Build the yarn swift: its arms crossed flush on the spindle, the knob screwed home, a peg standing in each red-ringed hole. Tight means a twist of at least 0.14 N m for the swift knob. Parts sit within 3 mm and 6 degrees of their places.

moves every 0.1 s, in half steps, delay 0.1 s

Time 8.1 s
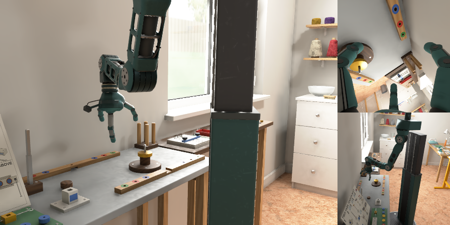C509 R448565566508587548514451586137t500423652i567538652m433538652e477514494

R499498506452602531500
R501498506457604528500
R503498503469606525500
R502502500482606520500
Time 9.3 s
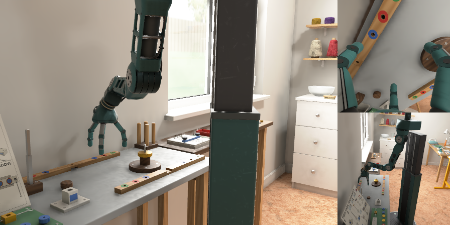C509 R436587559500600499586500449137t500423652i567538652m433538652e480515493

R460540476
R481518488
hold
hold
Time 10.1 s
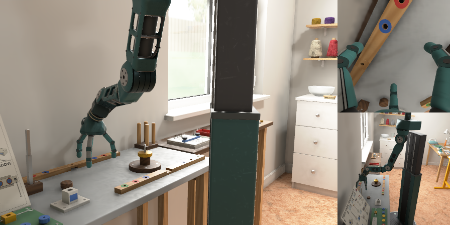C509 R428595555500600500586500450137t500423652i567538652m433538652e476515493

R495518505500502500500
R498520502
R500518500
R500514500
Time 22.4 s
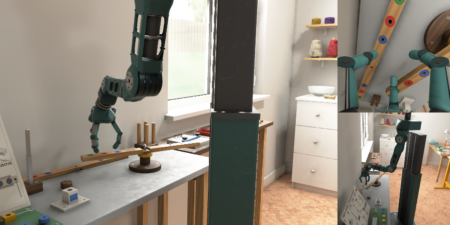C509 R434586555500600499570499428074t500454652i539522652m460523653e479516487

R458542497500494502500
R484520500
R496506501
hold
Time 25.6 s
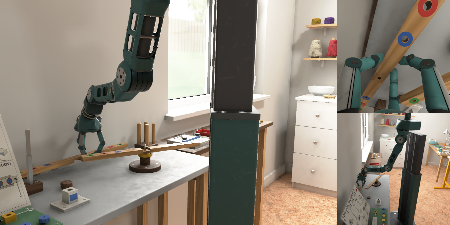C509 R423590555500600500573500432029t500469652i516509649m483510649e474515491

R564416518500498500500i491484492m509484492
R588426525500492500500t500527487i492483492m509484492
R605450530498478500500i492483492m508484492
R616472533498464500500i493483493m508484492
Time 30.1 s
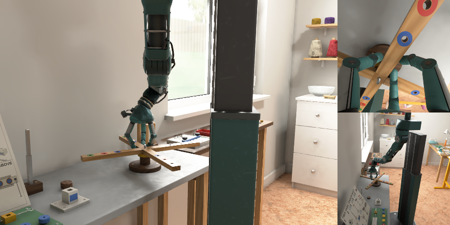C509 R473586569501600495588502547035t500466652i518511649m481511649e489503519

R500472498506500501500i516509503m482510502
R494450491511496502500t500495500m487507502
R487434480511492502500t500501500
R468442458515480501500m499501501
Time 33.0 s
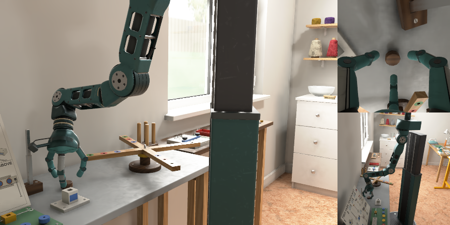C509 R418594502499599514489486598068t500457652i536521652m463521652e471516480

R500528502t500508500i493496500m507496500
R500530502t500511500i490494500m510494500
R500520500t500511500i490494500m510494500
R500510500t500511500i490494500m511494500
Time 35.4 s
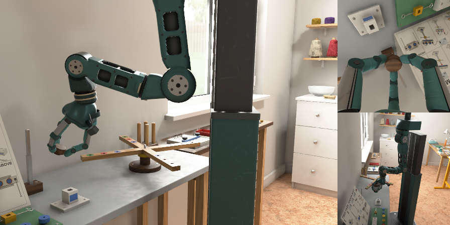C509 R422564476444583503418445484032t500474651i521512651m479512651e505518469

R510500436538398485500
R508500437536396480500
R506500437536396476500
R506498435535394474500
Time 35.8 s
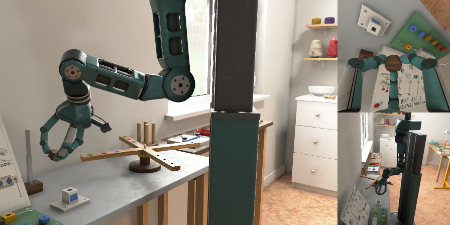C509 R425564460460591489459471414032t500474651i521512651m479512651e503518473

R508498435533392472500
R510500434529392475500
R510500434526390480500
R510500434522390487500
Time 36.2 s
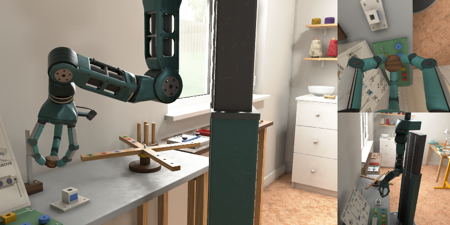C509 R427564446487599491531495405032t500474651i521512651m479512651e494519472

R510498434515390493500
R512500436511390493500
R513500438509390496500
R510500444506400499500
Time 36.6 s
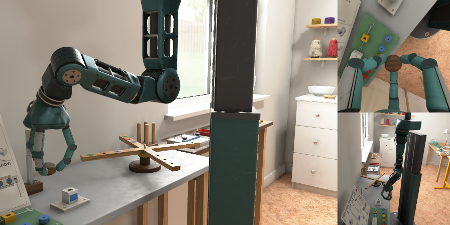C509 R430564432499600498590500457032t500474651i521512651m479512651e492519471

R509500451502416500500
R507504466500440500500
R503506479498462500500
R502506491498482500500
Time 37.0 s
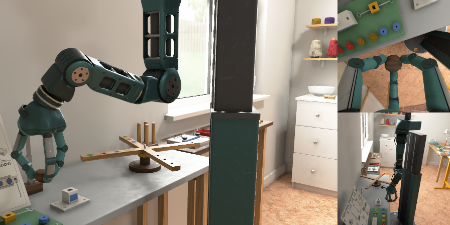C509 R431564423500600500599500510032t500474651i521512651m479512651e493519472

hold
hold
hold
B497500497
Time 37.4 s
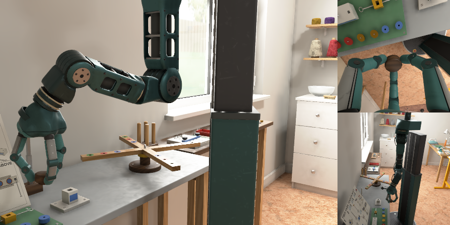C509 R432565423499600500599501515032t500474651i521512651m479512651e494519473

B489500490
B477500478
B465501466
R508496500 B455502455
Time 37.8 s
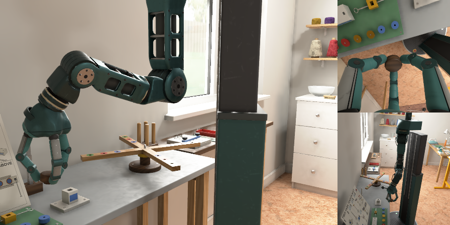C509 R435565425500600499599500511032t500474651i521512651m479512651e498519473

B446503447
R504498501 B439503442
B435504438
B433504436
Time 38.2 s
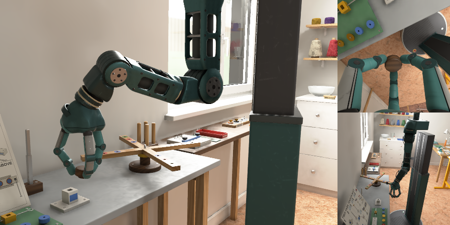C509 R451565433499600499600501497032t500474651i521512651m479512651e521519471

B433504436
B436504440
B441503443
R496500499502500498500 B448503451
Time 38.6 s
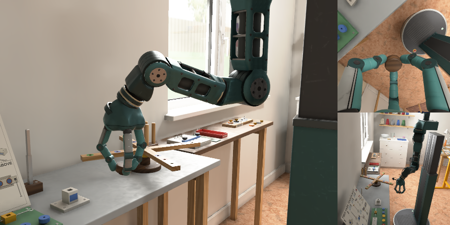C509 R476565439499600500597501476032t500474651i521512651m479512651e549519463

B457502459
Rt500508497i491493496m509494496 B468501470
R496502501 B480501482
B492501491
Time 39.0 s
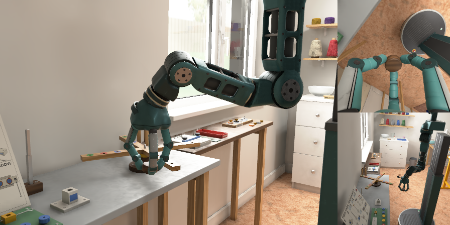C509 R489564440500600500594500466032t500475651i521512651m479512651e566519455

B500501493
B505501485
B508501472
B510500460
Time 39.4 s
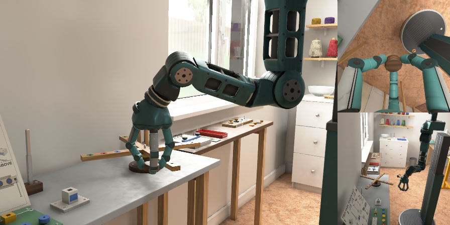C509 R489565443500600500593500463032t500475651i521512651m479512651e568519454

B512500450
R500500502 B514500441
B517500434
Ri491493496m509494496 B519499427
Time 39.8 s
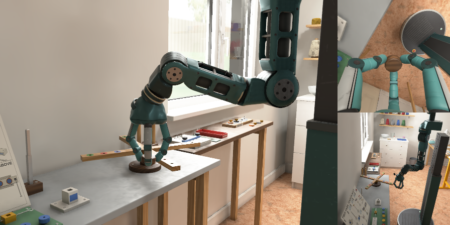C509 R486565459500600500586500450032t500475651i521512651m479512651e566519459

Ri491493496m509494496 B520499421
R500500502i491493496m509494496 B521499417
Ri491493496m509494496 B522499414
Ri491493496m509494496 B522499413
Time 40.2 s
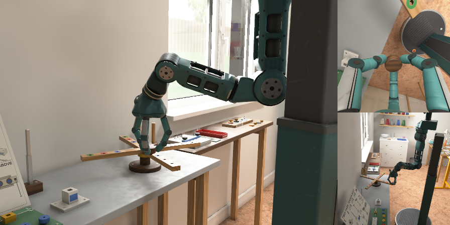C509 R486565485500600500573500432032t500475651i521512651m479512651e564519467

Ri491493496m509494496 B521498413
Ri491493496m509494496 B521498416
Ri491493496m509494496 B520498421
Ri491493496m509494496 B519499428
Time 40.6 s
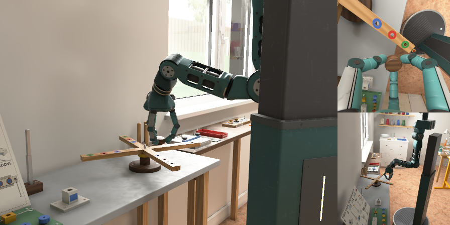C509 R493565512500600500555500417032t500475651i521512651m479512651e564519476

Ri491493496m509494496 B517499435
Ri491493496m509494496 B515499443
Ri491493496m509494496 B512499452
Ri491493496m509494496 B509499464
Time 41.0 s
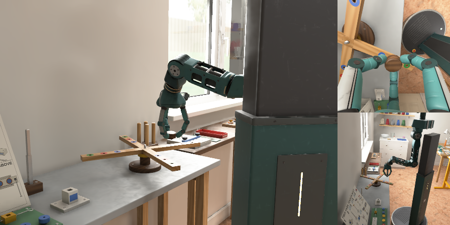C509 R502565531500600500539500408032t500475651i521512651m479512651e565519483

Ri491493496m509494496 B506499476
Ri491493496m509494496 B504500488
R497500497i491493496m509494496
Ri491493496m509494496
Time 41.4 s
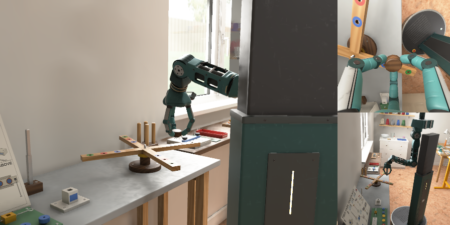C509 R506565537500600500533500406032t500475651i521512651m479512651e566519486

Ri491493496m509494496
Ri491493496m509494496
Ri491493496m509494496
Ri491493496m509494496
Ri491493496m509494496
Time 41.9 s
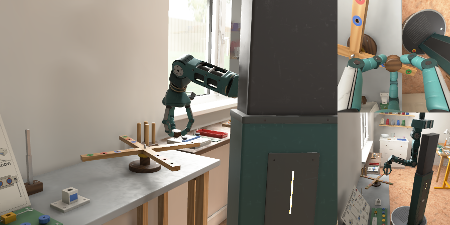C509 R505565537500600500533500406032t500475651i521512651m479512651e566519486

Ri491493496m509494496
Ri491493496m509494496
Ri491493496m509493497
R498500500i491493496m509493497
R489500507498496500500i491493496m509493496
R475500518496490499500i491493496m509493496
R452500533494480499500i491493496m509493496
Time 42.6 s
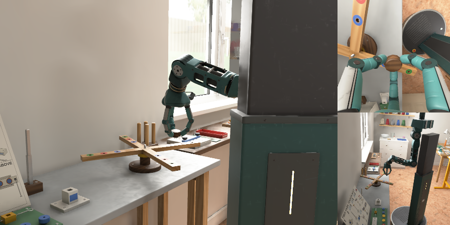C509 R504565537500600500534500406032t500475651i521512651m479512652e565519486

R431500548489472498500i491493496m509493496
R413500559487466497500i491493496m509493496
R404500565487462497500i491493496m509493496
R417502558489466496500i491493496m509493496
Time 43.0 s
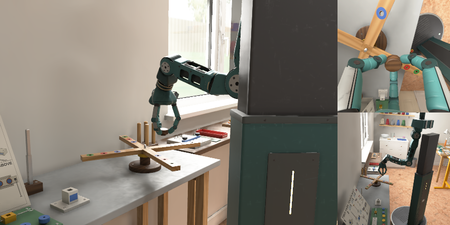C509 R491565546503600493551492414032t500475651i521512651m479512652e551518497

R436510543491474498500i491493496m509493496
R464530524498484502500i491493496m509493496
R484548510503494505500i491493496m509493495
R496548501500498502500i491493496m509493495
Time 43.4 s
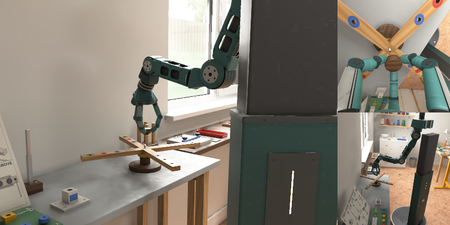C509 R478567555507599487566486426032t500475651i521512651m479512652e537512509

R500534500498500498500i491493496m509493495
R500516502i491493496m509493496
R500506500i491493496m509493496
Ri491493496m509493496
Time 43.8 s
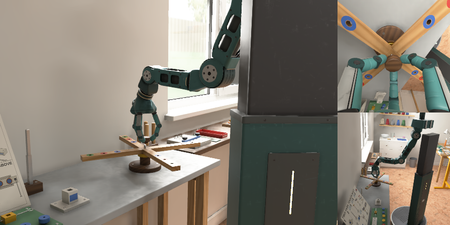C509 R477576556507599487567486427032t500475651i521512651m479512651e536512510

Ri491493496m509493496
Ri491493496m509493496
R500500500i491493496m509493496
Ri491493496m509493496
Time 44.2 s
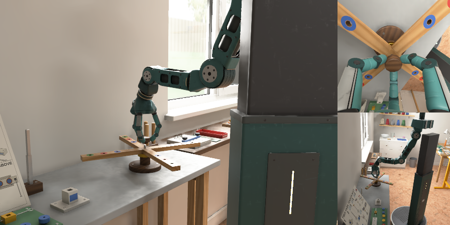C509 R477576556507599487567486427032t500475651i521512651m479512651e536512509

R498504502i491493496m509493496
R500508500i491493496m509493496
R500508500i491493496m509493496
R500508500i491493496m509493496
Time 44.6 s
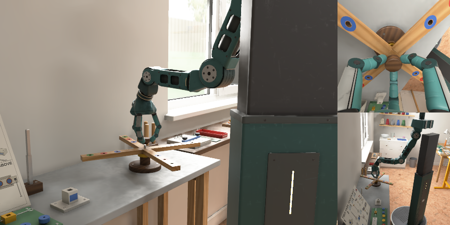C509 R476576556507599487567486427032t500475651i521512651m479512651e536512510

R500510500i491493496m509493496
R502510500i491493496m509493496
R502510500i491492496m509493496
R500508500500510498500i491492496m509493496
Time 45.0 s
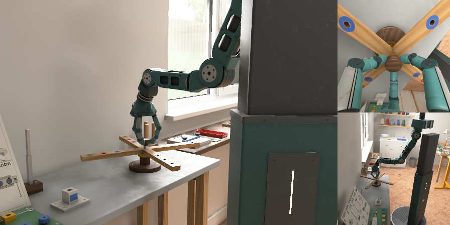C509 R477578556507599487567486427032t500475651i521512651m479512651e536512510

R500502502500528498500i491493496m509493495
R502500502500558500500i492493496m510493495
R504500499500590500500i491493496m510493495
R504500499500610500500i492493496m510493495
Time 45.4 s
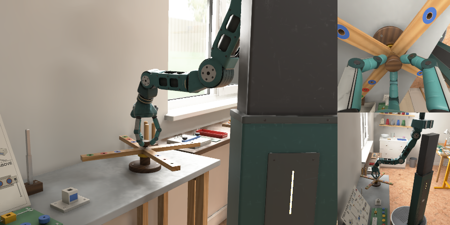C509 R477579556504599485550485415032t500475651i521512651m479512652e535512509

R502500500500618500500i492493496m510493495
R502500500500620500500i492493496m510493495
R502500498500620500500i492493496m510493495
R502500498500620498500i492493496m510493495
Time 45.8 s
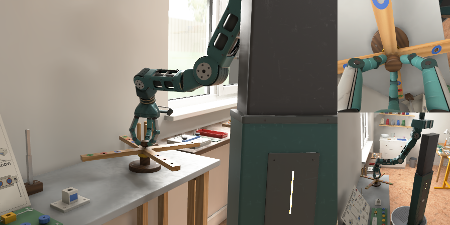C509 R476579556492599487471485405032t500475651i521512651m479512652e530510510

R502500498500620498500i492493496m510493495
R500500498500620498500i492493496m510492495
R500500498500620498500i492493496m510492495
R500500498500620500500i492493496m510493495
